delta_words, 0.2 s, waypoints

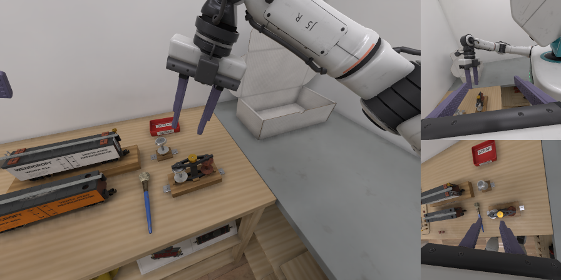R -51 224 304, -32 95 0, 95 32 0, 48. L -174 66 87, 83 32 46, 46 7 -88, 128. Base. Camera 452, 0 67 75, 100 0 0

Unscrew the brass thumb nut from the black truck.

R left 3 down 22 away 2 tipnear 1 cw 2 tipright 9 L right 0 tipaway 0 B500500500
